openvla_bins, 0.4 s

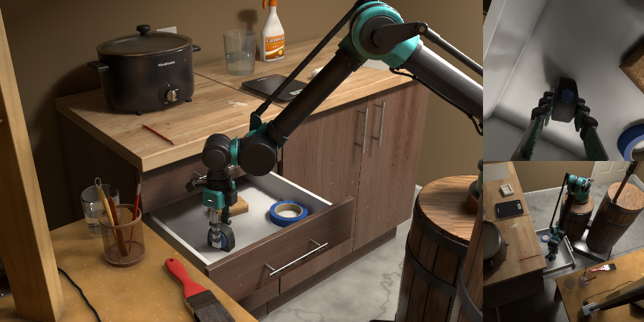R -55 205 1405, 2 89 45, 52 -39 76, 31. Camera 1441, -2 -89 -45

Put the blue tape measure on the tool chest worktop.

128 79 104 128 130 128 1
